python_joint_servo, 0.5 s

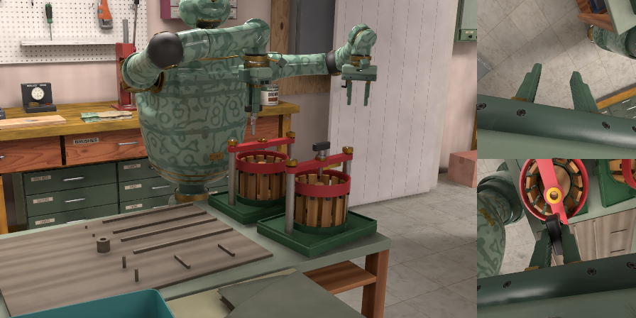R joints 114 20 -84 110 -111 118 -29, 376 -34 315, 0 -1 -100, 99 -16 0, 15. L joints 97 69 -68 107 153 -143 -141, 433 380 303, 0 0 -100, -84 -55 0, 43. Torso joints 319. Base. Camera 1511 -1031 570, -74 62 -26, 64 77 1
right.servo_j([1.996, 0.341, -1.466, 1.920, -1.939, 2.065, -0.503])
right.gripper.move(0.015)
left.servo_j([1.700, 1.208, -1.192, 1.863, 2.667, -2.504, -2.470])
left.gripper.move(0.043)
torso.move(0.319)
base.move(0.000, 0.000, 0.000)

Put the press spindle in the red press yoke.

right.servo_j([1.997, 0.313, -1.480, 1.882, -1.939, 2.038, -0.590])
right.gripper.move(0.000)
left.servo_j([1.699, 1.209, -1.191, 1.862, 2.667, -2.502, -2.471])
